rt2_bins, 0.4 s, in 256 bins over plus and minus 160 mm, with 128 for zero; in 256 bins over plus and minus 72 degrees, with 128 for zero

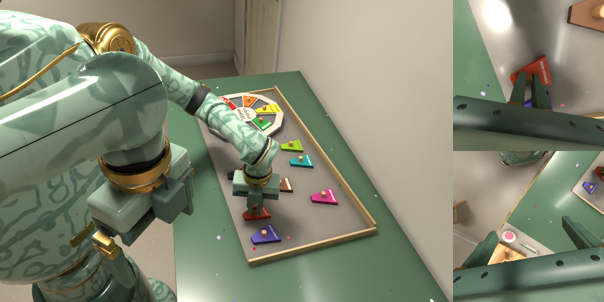R 411 -28 378, 0 0 -100, 0 100 0, 110. L 386 322 36, 0 0 -100, 92 39 0, 11. Base. Camera 616 -193 749, -39 63 -67, 86 51 -1

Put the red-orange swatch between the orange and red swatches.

0 128 128 128 128 128 128 0 123 137 161 128 128 132 254 128 128 128
